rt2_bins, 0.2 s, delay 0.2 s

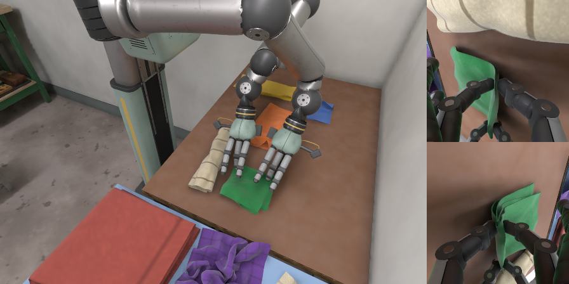R 496 -183 835, -14 -55 -83, 1 -83 55, 1, tips 0 -8 144, 23 78 145, 0 10 147, -23 88 141. L 399 -184 830, 15 -53 -84, 0 84 -54, 0, tips 0 8 144, 23 -77 145, 0 -11 147, -23 -78 145. Base. Camera 565 -669 1429, -33 63 -70, 89 45 -2

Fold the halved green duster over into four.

0 128 128 128 128 128 128 255 128 128 128 128 128 128 128 128 128 128 128 128 128 128 128 128 128 128 255 128 128 128 128 128 128 128 128 128 128 128 128 128 128 128
